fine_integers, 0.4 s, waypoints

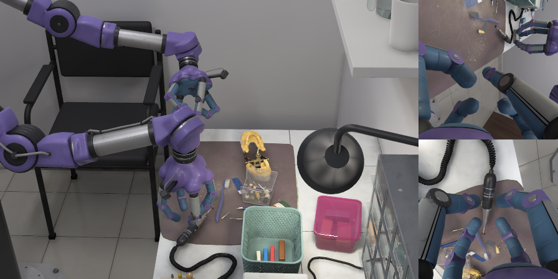R 655 -471 84, 0 0 -100, -19 98 0, 42, tips 0 -30 179, 30 0 179, 0 31 179, -31 0 179. L 727 -107 131, -4 -87 -50, 58 -42 69, 14, tips 0 0 179, 34 0 132, 0 -34 132, -34 0 132. Camera 533 -1718 1186, 12 81 -57, 99 -16 -2
65544,-47059,8435,3022,-31270,33,4166,0,-3043,17859,3010,-14,17880,43,3083,17906,-3058,4,17869,72672,-10669,13077,20238,6293,-4124,1401,0,-20,17883,3420,3,13202,-6,-3382,13213,-3382,4,13196

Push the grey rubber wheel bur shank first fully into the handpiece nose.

64794,-47950,6635,1769,-31364,24,4219,0,-3092,17866,3067,-14,17872,43,3114,17866,-3124,4,17880,72865,-15764,15077,17640,8108,-5489,1327,0,-15,17827,3413,-9,13202,0,-3418,13261,-3366,33,13267
